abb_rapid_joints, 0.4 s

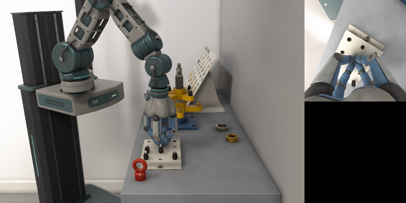R joints 41 -51 31 118 0 31 -8, 525 -43 43, 0 0 -100, 95 32 0, 8, tips 0 -13 157, 13 0 157, 0 13 158, -13 0 157. Torso joints 574. Base. Camera 1111 -841 482, -59 76 -29, 80 60 -4
MoveAbsJ [40.5,-51.2,31.1,117.7,-0.1,31.1,-7.7], vmax, fine, tool0;
g_MoveTo 7.8;
Set_thumb [0.0,-13.4,157.1];
Set_index [13.3,0.0,157.3];
Set_middle [0.0,13.4,157.7];
Set_ring [-13.4,0.0,156.9];
Set_torso [573.8];
Set_base [0.0,0.0,0.0];

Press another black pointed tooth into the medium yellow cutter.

MoveAbsJ [42.4,-55.3,25.9,117.2,0.0,36.9,-5.5], vmax, fine, tool0;
g_MoveTo 0.0;
Set_thumb [0.0,7.4,144.2];
Set_index [-17.4,0.0,135.2];
Set_middle [0.0,-19.4,135.3];
Set_ring [16.4,0.0,135.8];
